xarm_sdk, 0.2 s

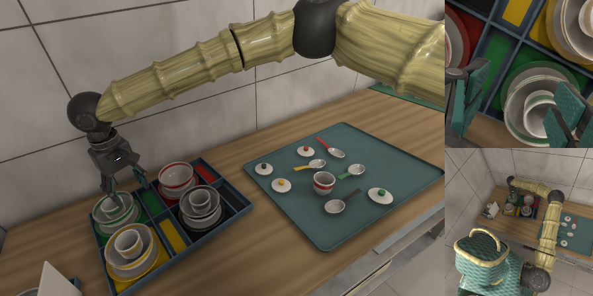R 826 138 129, 1 1 -100, -16 99 1, 67. Base. Camera 299 162 559, 68 -43 -59, -60 -79 -11
arm.set_servo_cartesian([825.6, 138.5, 128.6, 179.7, 0.8, -170.6])
arm.set_gripper_position(507)
base.move(0.0, 0.0, 0.0)

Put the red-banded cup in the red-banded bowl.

arm.set_servo_cartesian([795.9, 92.1, 135.4, 179.5, 0.3, -175.6])
